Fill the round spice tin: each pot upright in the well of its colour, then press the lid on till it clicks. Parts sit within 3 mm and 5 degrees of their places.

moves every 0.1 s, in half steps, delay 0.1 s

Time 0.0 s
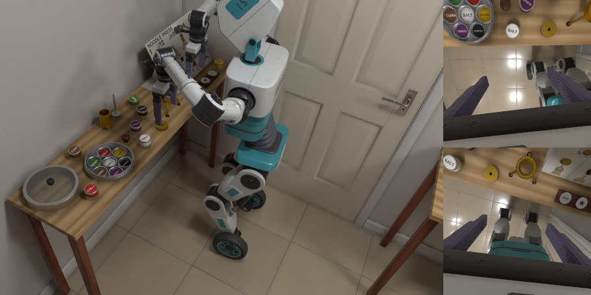C546 R496768609500600500534500594128e517718679 L470774549500600500534500594128e510711485

hold
B496500504
B485500513
B471499524
B458499535
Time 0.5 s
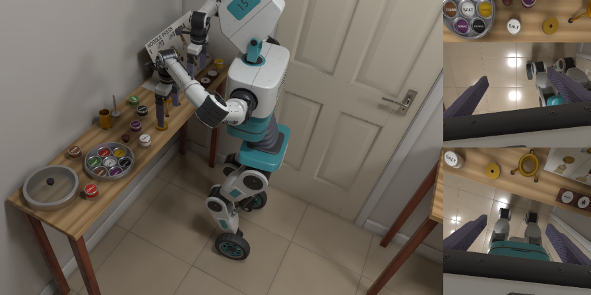C546 R501768605500600500531500595128e520719675 L477774543501600500530500595128e520711481

L505498497 B448498543
B442498549
R502500499 B441497550
L502498499 B443497548
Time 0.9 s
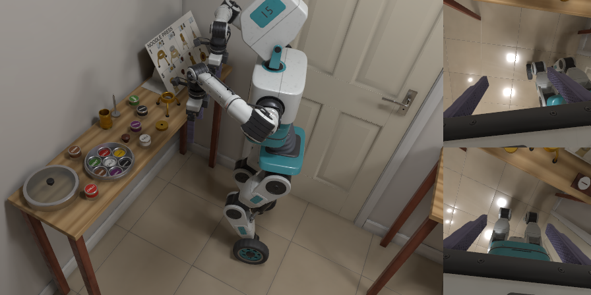C546 R524768588500600500517500599128e532718660 L510774523500600500517500599128e560711468

B449498543
R498500501 B459499535
B472499525
L495502503 B486499513
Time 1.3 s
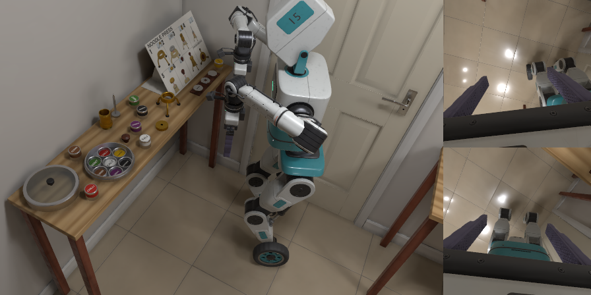C546 R544768577500600500506500600128e543718650 L536774511500600500506500600128e593711462

R495502504 B497500506
B501500511
B501500523
R503500497 B500500536
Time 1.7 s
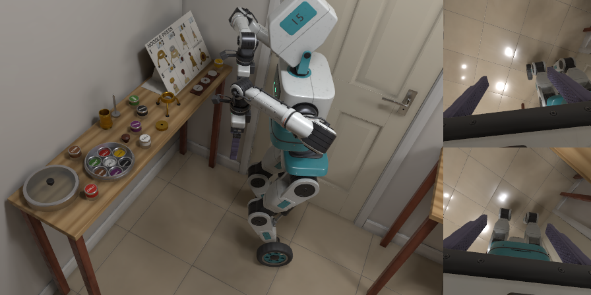C546 R544768575500600500502500600128e541718647 L539774508500600500501500600128e598711462

B500500547
R499500498 B499500556
L502500499 B499500563
L504500498 B500500569
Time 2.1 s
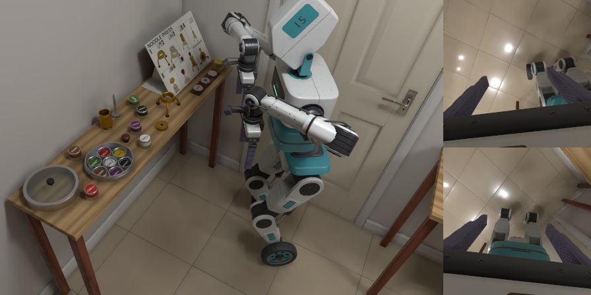C546 R547768562500600500485500599128e531718633 L553774496500600500485500599128e619711460

B500500573
B500500576
B500500577
R502500499 B500500575
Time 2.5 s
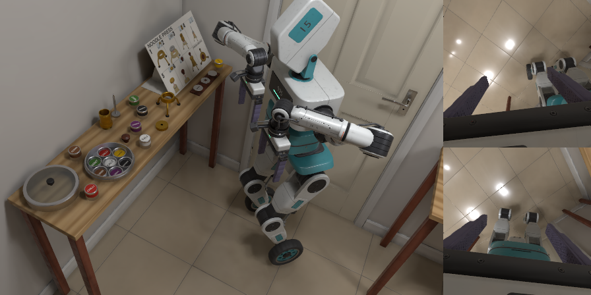C546 R554768546500600500463500593128e522718612 L575774483500600500463500593128e647711462

B500500571
B500500566
B500500559
B500500550
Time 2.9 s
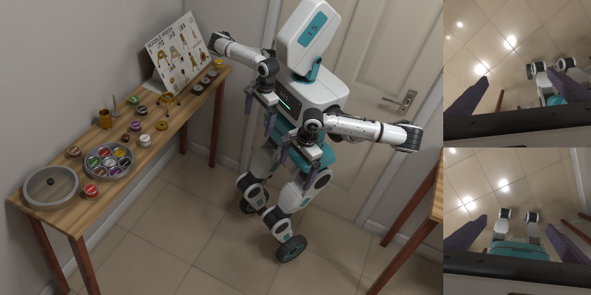C546 R563768533500600500445500583128e519718591 L596774476500600500445500583128e671711471

B500500540
R498500501 L498500501 B500500530
B500500518
R498500501 B501500507
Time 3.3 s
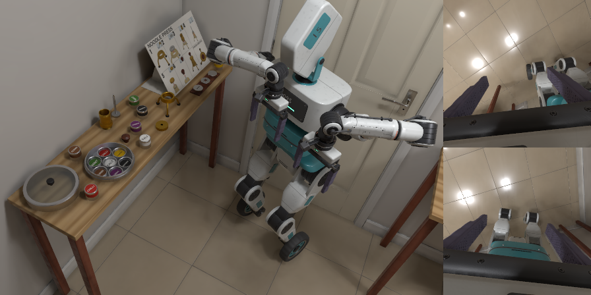C546 R568768528500600500437500578128e519718581 L607774474500600500437500578128e682711476

L497500499 B505500500
R498500501 L497500499 B512500499
B520500500
B528500500
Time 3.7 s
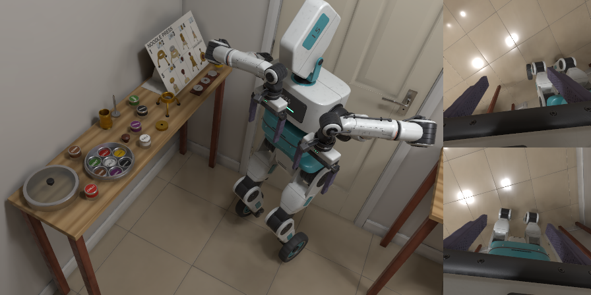C546 R564768525500600500437500578128e515718578 L603774471500600500437500577128e678711473

B536500500
B543500501
B549500501
B554500500
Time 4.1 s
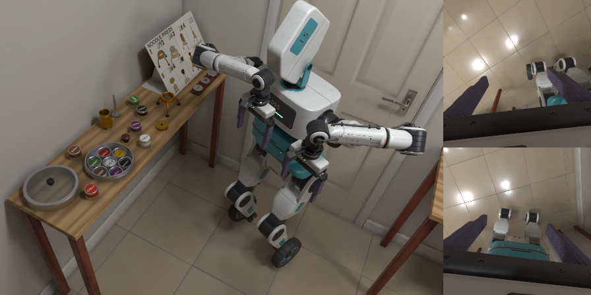C546 R550768513500600500437500577128e500718567 L589774460500600500437500577128e664711462

B559500500
B563500500
B566500500
B568500500
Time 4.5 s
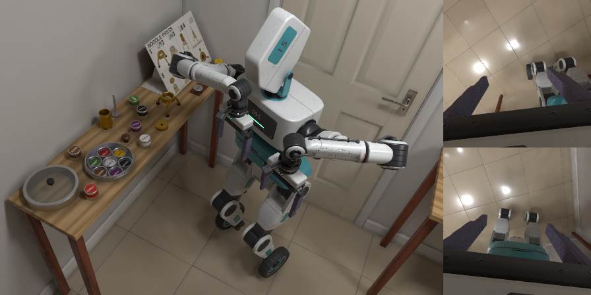C546 R529768496500600500437500577128e479718549 L568774442500600500437500577128e643711444

B569500500
B570500500
B569500500
B568500500
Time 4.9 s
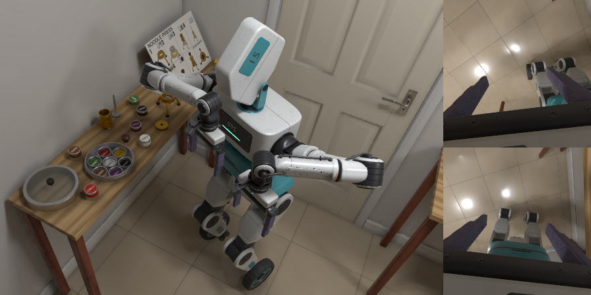C546 R505768476500600500437500577128e455718530 L544774423500600500437500577128e619711425

B565500500
B562500501
B557500501
B552500500
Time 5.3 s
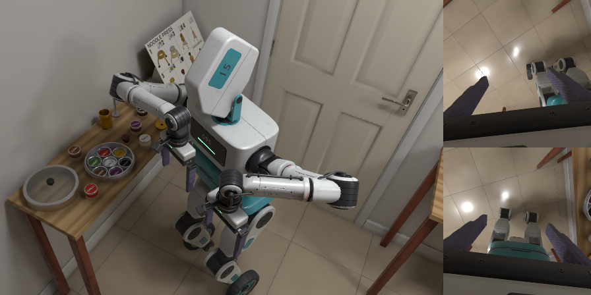C546 R486768460500600500437500577128e439719516 L525774407500600500437500577128e602711411

B547500500
B541500500
B534500500
B526500500
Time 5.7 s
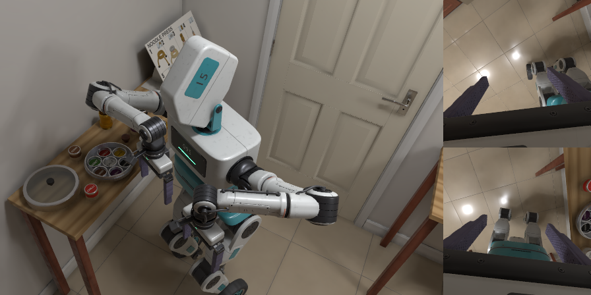C546 R469768447500600500437500577128e420719500 L508774393500600500437500577128e583711396

B518500500
B510500500
B503500499
B500500493
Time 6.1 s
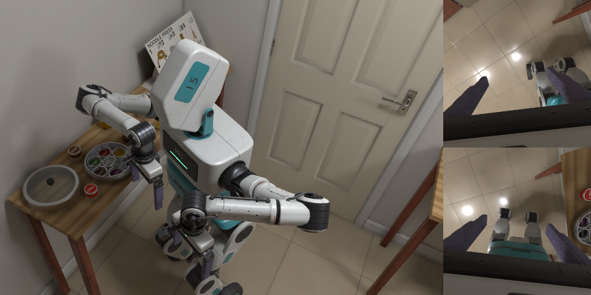C546 R465768444500600500437500577128e416719497 L504774390500600500437500577128e579711392

B499500483
B500500473
R498500501 L496500502 B501500464
B501500455
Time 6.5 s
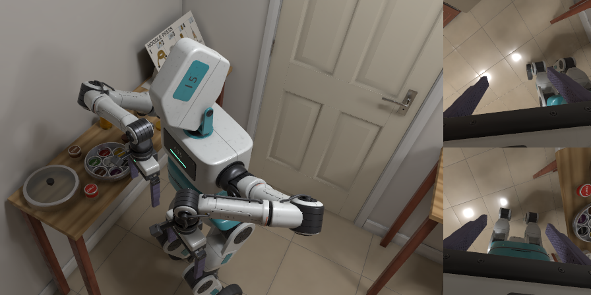C546 R462768447500600500441500581128e416718502 L498774391500600500441500581128e574711390

B500500447
B500500440
B500500434
R498500501 L497500499 B500500429
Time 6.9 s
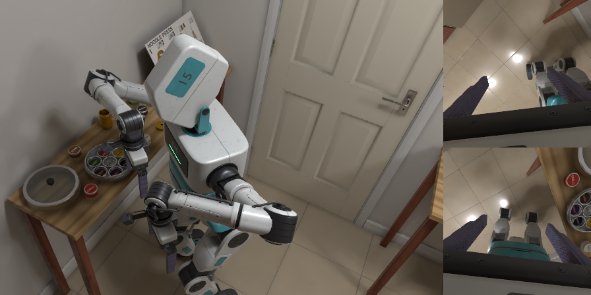C546 R453768459500600500458500591128e419718523 L477774397500600500458500591128e550710380

B500500425
B500500422
B500500421
B500500421
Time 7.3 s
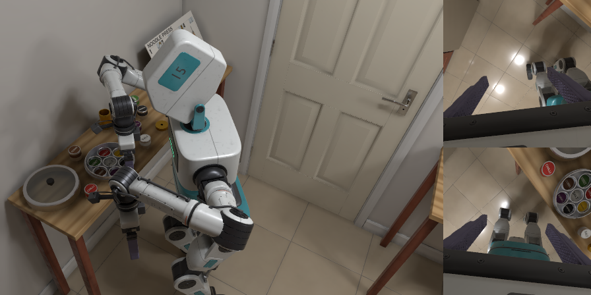C546 R445768475500600500481500598128e427719546 L454774410500600500481500598128e520710376

B500500422
B500500424
B500500427
B500500432
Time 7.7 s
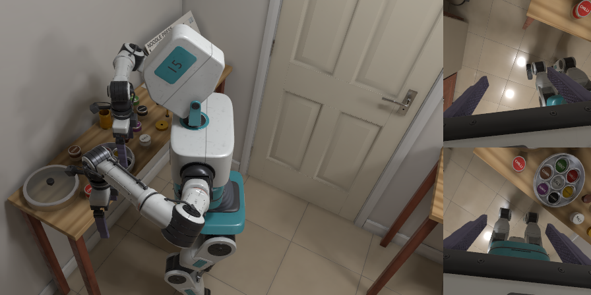C546 R441768493500600500504500600128e440719566 L434774427500600500504500600128e492710379

B500500438
B500500445
L502500499 B500500452
B500500460
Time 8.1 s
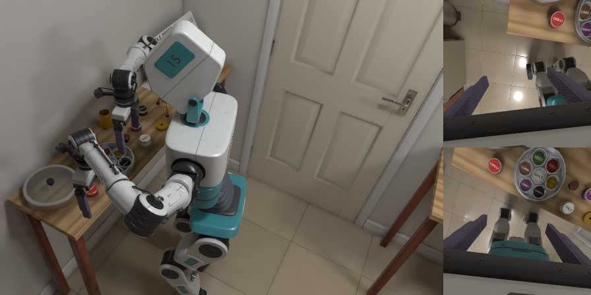C546 R441768506500600500522500598128e453719578 L423774443500600500522500598128e471710385

B500500470
B500500480
R501500497 B500500489
L501500497
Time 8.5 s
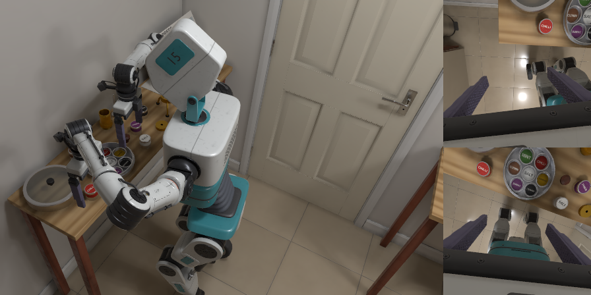C546 R442768511500600500528500596128e458719582 L420774449500600500528500596128e463710388

hold
hold
hold
hold
R507502521500502500460 L503510479500500500460
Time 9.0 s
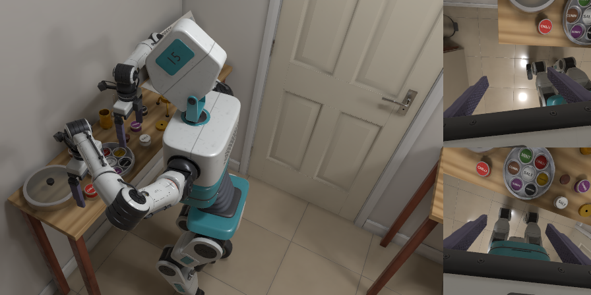C546 R442768511500600500528500596128e458718582 L420774449500600500528500596128e464711388

R515504546500506500460 L505520454500500500460
R522506571500510500460 L508530430500500500460
R525508583500514500500 L510534421
R518506562502510499460 L509526443497500499461
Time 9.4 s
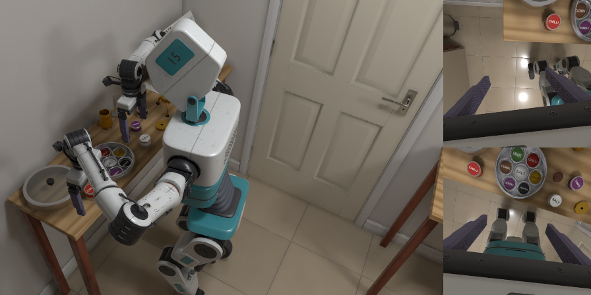C546 R446769523499600500534501594109e463721596 L421779438500600501528499596098e467727377

R510504531502506499472 L505514472497500499500
R505502515 L503508483
R504502514499502498500 L502506486
R504502514499504498500 L502506486
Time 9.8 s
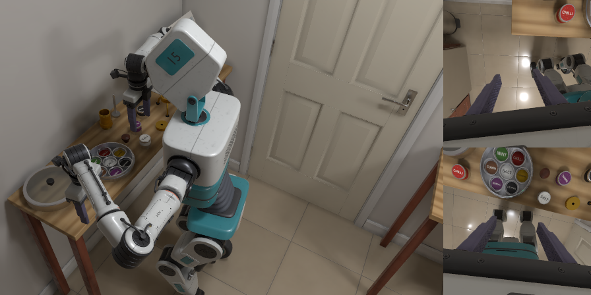C546 R448770530499600500538500593076e465722601 L422782431500600501528499596070e467735374

R504502514 L502506486
R504500514502502499500 L502506486
R504500514502502499500e513492509 L502506486
R504502514500504500500e517490512 L502506486
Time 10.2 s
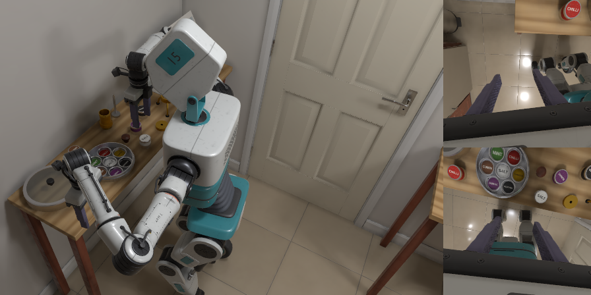C546 R449770533500600500540500592070e467722603 L422783428500600500528500596070e467742372

R504502514e515494513 L502506486
R504502514500504500500e512494512 L501506488
R504500514e512494512 L500506487e496528500
R505500515500502500500e514496511 L502506486498500501500e509508496
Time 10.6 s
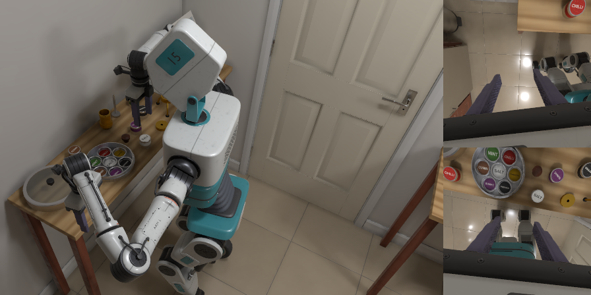C546 R449771535500600500542500591070e470721606 L423784425500600500528500596070e464749372

R505502515500502500500e514496511 L502506486e517500494
R507504525500506500500e521500521 L504512474e540484491
R516506554500514500500 L506526447e589450488
R525508583500520500500 L512536431e609442492
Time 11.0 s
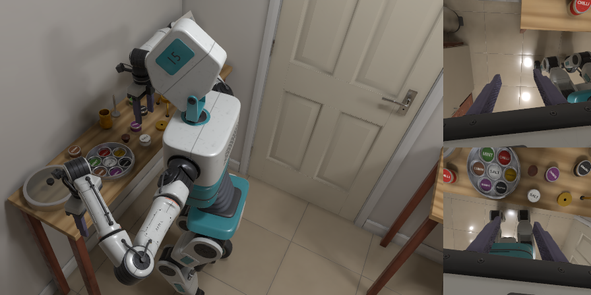C546 R451771541500600500546500589070e476722613 L423787420500600500528500596070e475745370

R531508596500524500500 L512540464500500500500
R531512600502524499500 L505544511
R528514604502524499500 L497534561
R531514605502524499500e591540555 L495518595500502500500
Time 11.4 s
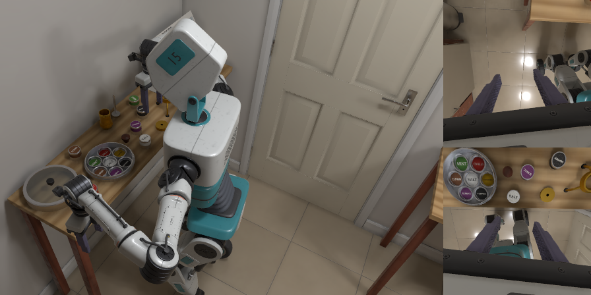C546 R457773559500600499559501581070e488727624 L425795414500600500528500596070e484741369

R531516602502522499500e593540545 L495510608
R531516600502522499500e591544535 L495510608e350606547
R529518597502518499500 L496510607e357588568
R526522589502514499500 L498508611500502500500e375548577
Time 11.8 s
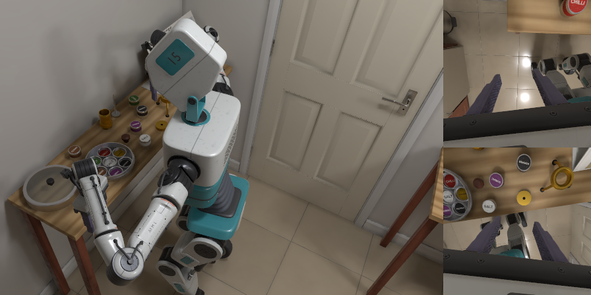C546 R464777584500600499573501568070e514740636 L424799439500600500529500596070e449763379

R519524566502510499500 L503510611e392520585
R513522542 L504510608e409498584
R507512519502502499500 L505510608502502499500e423480582
R501504506 L509510610e433464584
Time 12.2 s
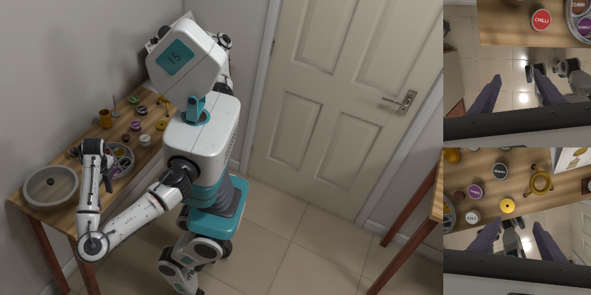C546 R468782597500600500577500563070e524746638 L424801463500600499530501595070e427763398

L511510610e442458584
Re500500500 L512510609e451450586
L516510607504502500500e462448586
L519510608e468462598
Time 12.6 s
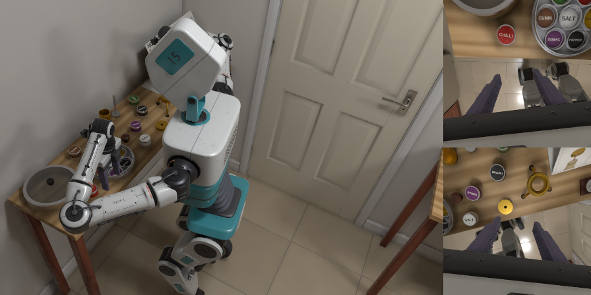C546 R468782598500600500578500563070e523745638 L427803487500600499531501595070e416753418

L520510610502502499500
L521510609
L525510607504502498500
L527510606
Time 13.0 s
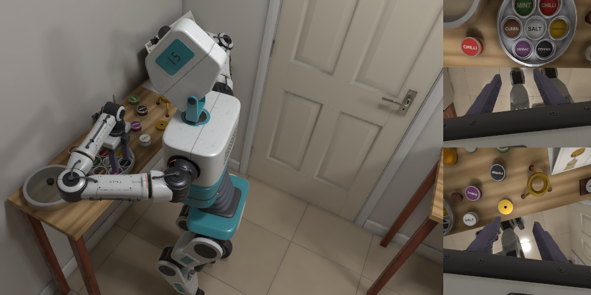C546 R468782598500600500578500563070e523745638 L431805510500600498532502595070e411750443

L529512606
L529514606
L531516605503502501500
L531516605
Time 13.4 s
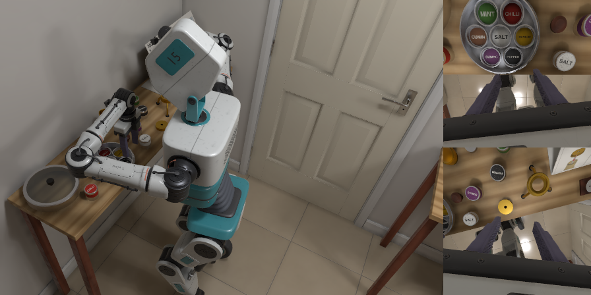C546 R468782598500600500578500563070e523745638 L437808533500600499533501594070e414750466

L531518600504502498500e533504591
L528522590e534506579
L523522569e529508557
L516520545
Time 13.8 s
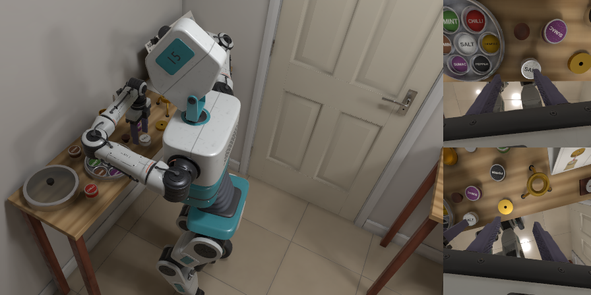C546 R468782598500600500578500563070e523745638 L444812553500600499534501594070e421751484

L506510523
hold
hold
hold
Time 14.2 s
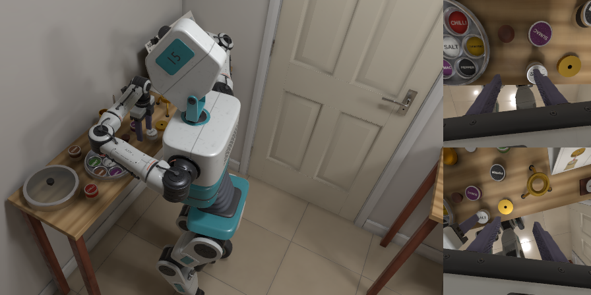C546 R468782598500600500578500563070e523745638 L445814558500600500534500594070e422752486

R500478500 L503498505501508502500
R500456504 L505494511503516505500
R495456527501502502500e509476496 L506494513506524508500
R490470555501504502500e528474494 L508496514506530508500
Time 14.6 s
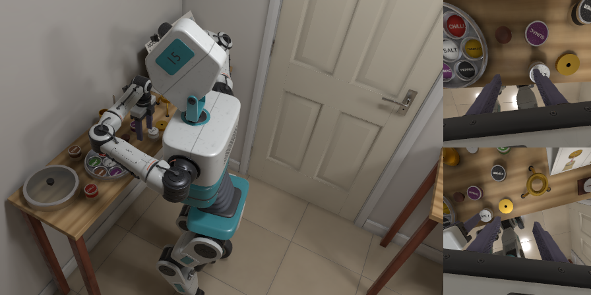C546 R468776599500600500578500563070e523742637 L446814559497600501541500591070e423751487

R485488582503508501500e533486496 L509498516504534509500
R481504599503510503500e528500498 L508498514507536510500
R480510606506510504500e522510501 L506500513509536509500
R483510607506512504500e513510500 L506500513509534509500
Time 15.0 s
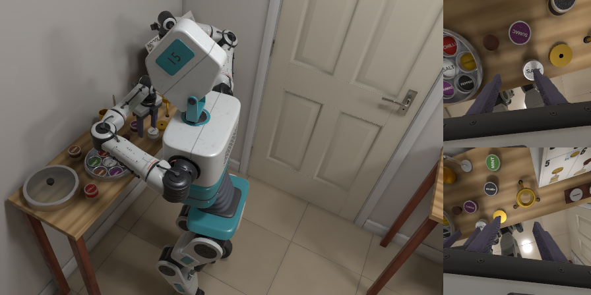C546 R464774617498600501581501558070e529741637 L448813562491599508564499577070e423750488

R486512608508514503500 L506500513509534509500
R490512608509516505500 L508498512508536507500
R495512610509518505500 L508500512508536507500
R502510609511518504500 L508500512510534507500
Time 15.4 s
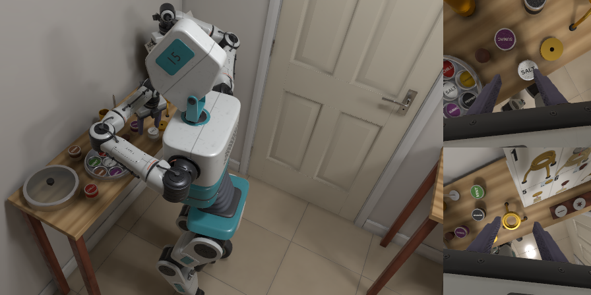C546 R462776640496600506587501549070e531744637 L449813565488598517582500557070e423750486

R510512608511520504500 L506502513511534506500
R516512607511522504500 L507502515511534504500
R527512606512522503500 L509502516511534504500
R539512603512522503500 L508502514510530502500
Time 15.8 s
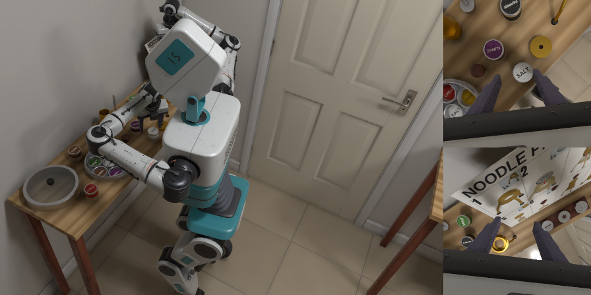C546 R464779664495599512594500535070e532747637 L451813568490596528594500533070e421752483

R550514598512522503500 L508504512507524501500
R558514592512522503500 L509506509505516502500
R566516586512522503500 L504506505503508501500
R573516579512520501500
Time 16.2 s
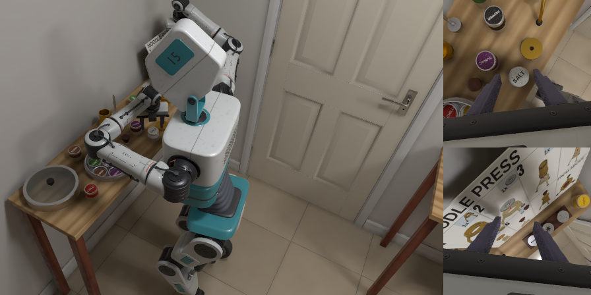C546 R476782685496598520598500519070e537752637 L453814570494594534598500518070e420754482

R579520572511518499500
R582524568511518499500
R584526563509516500500
R588530557509516500500e526538490
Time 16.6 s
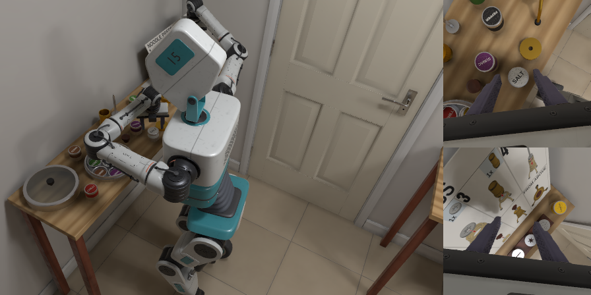C546 R493787700498596528600500506070e544758636 L452814570494594534598500517070e420754482

R588536552506514499500e524542491 Le498490501
R584542549506512499500
R580550545506510499500
R576558540505508497500
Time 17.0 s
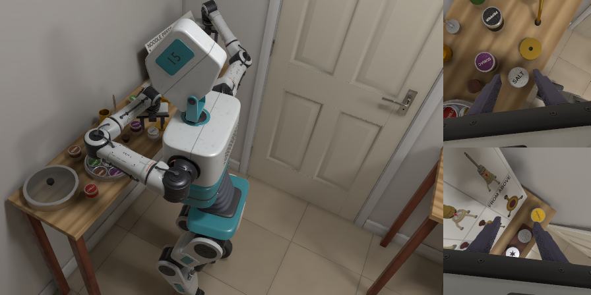C546 R512795711501595532600501496070e549766633 L452814570494594534598500517070e420753482

R563568533504506498500
R546572523e518530487
R526562514502502499500e512530488
R510546507
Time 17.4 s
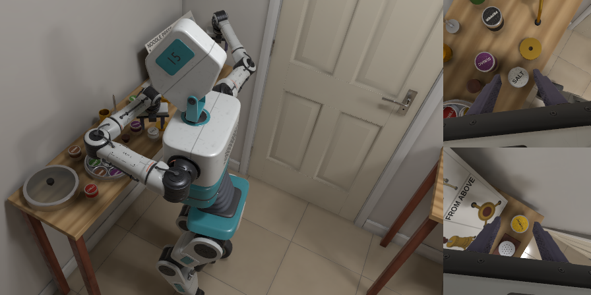C546 R524808717502594533600500492070e552771631 L452814570494594534598500517070e420753482

R503524501
hold
hold
hold
